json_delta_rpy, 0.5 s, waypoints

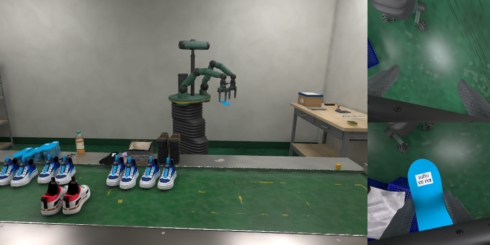R 592 -110 1132, 0 0 -100, 47 89 0, 56. L 423 320 1104, 0 0 -100, 0 100 0, 110. Base. Camera 2175 -2253 1560, -69 68 -25, 70 71 0

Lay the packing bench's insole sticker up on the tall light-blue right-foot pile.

{"right": {"position": {"x": 0.6, "y": 0.1, "z": -0.3}, "rotation": {"roll": -0.1, "pitch": 0.0, "yaw": 0.0}, "grip": 0.48}, "left": {"position": {"x": 0.6, "y": 0.1, "z": -0.2}, "rotation": {"roll": -0.1, "pitch": 0.0, "yaw": 0.0}}, "base": {"forward": -122.9, "left": -90.8, "turn_left": 0.0}}
